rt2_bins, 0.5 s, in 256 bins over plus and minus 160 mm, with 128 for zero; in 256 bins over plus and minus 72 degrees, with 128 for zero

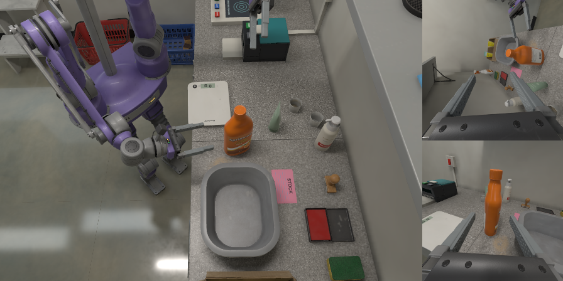R 460 2 164, 40 89 -24, 91 -41 -1, 80. L 443 256 395, 60 -68 -42, -47 13 -87, 80. Camera 852 -329 1047, -36 33 -87, 71 70 -3

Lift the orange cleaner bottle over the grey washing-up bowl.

0 133 138 115 127 128 127 0 130 123 129 135 122 123 0
